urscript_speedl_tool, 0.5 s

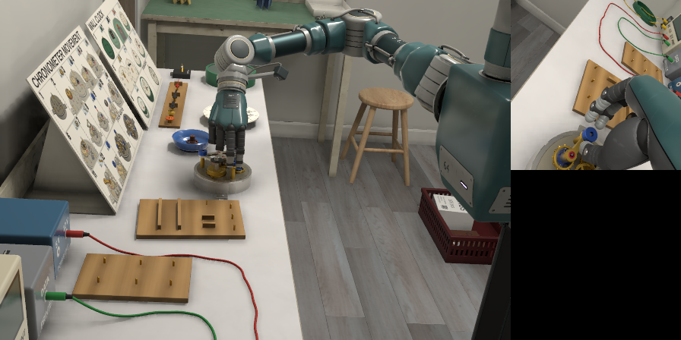R -2 548 1208, 1 100 -7, -1 -7 -100, 22, tips 15 28 124, 24 65 125, 7 65 125, -10 40 66, -21 39 60. Camera 623, 3 43 90, 100 -8 0

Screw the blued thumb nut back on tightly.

speedl(in_tool([0.001, 0.000, 0.004, 0.01, 0.15, -2.04]), a=5)
rq_move(196)
set_thumb([0.000, 0.000, 0.000])
set_index([0.000, 0.000, 0.000])
set_middle([0.000, 0.000, 0.000])
set_ring([0.000, 0.000, 0.000])
set_little([0.000, 0.000, 0.000])
